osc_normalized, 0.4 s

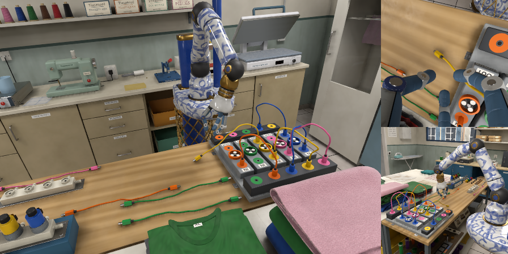R 512 -101 147, -3 -35 -94, 23 91 -35, 32, tips 0 -24 147, 21 12 146, -21 12 146. Base. Camera 1278 -381 612, -85 21 -48, 27 96 -7

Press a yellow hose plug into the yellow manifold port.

[-0.008, -0.070, -0.047, -0.013, 0.076, 0.199, 0.55, 0.000, 0.000, 0.000, 0.000, 0.000, 0.000, 0.000, 0.000, 0.000, 0.000, 0.000, 0.000]
